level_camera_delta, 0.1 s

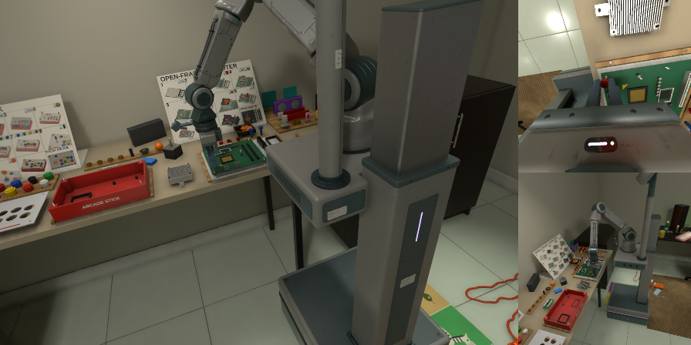R -206 479 869, -1 100 -1, -25 1 97, 14. Base. Camera 544, -6 52 85, 99 11 0

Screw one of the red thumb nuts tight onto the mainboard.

R499503501501495500487 B500500500
